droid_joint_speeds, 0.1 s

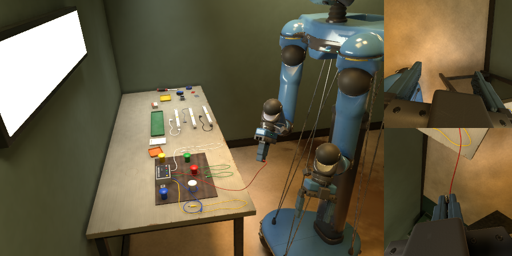R joints -49 12 126 -2 -103 110, 399 138 1003, 39 41 -82, -77 -34 -54, 7. L joints 40 -9 140 0 -107 37, 339 431 939, 31 26 -91, 93 -27 25, 94. Torso joints 662. Base. Camera 856 1098 1706, -16 -87 -46, -97 22 -7

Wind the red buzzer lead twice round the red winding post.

[0.16, -0.32, 0.02, -0.02, 0.03, -0.53, 1.00, 0.00, 0.00, 0.00, 0.00, 0.00, 0.00, 0.00, 0.000, 0.000, 0.000, 0.00]
